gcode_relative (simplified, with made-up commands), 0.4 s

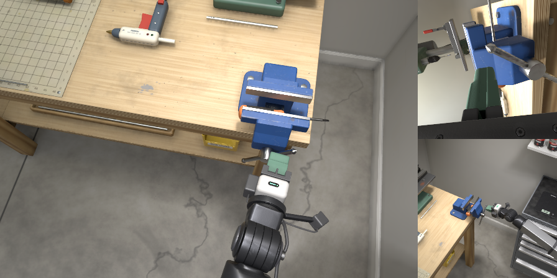R 587 -896 124, 59 -76 -28, -20 20 -96, 0. Camera 473 -677 790, 32 -18 -93, -55 -83 -3

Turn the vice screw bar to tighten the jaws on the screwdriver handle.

G91 G1 X62.8 Y18.1 Z-22.7
